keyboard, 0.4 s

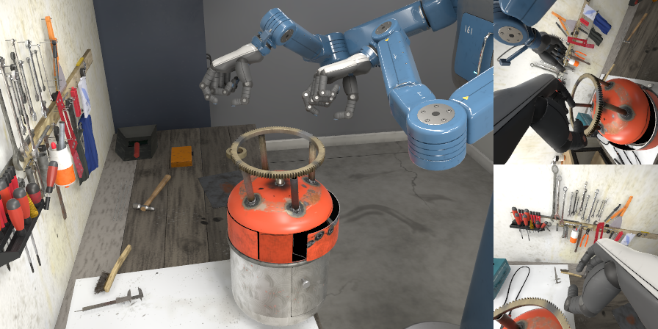R -80 527 1350, -15 92 -35, -96 -5 29, 21, tips 24 36 154, 24 97 156, 9 61 105, -14 57 94, -30 55 84. L 209 541 1272, -24 88 -42, 95 13 -27, 22, tips 24 -36 155, 24 -97 157, 9 -62 105, -14 -57 94, -30 -55 85. Camera 1218, -1 47 88, 100 3 0

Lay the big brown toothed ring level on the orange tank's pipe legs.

R> s1 x1 L> s1 x1
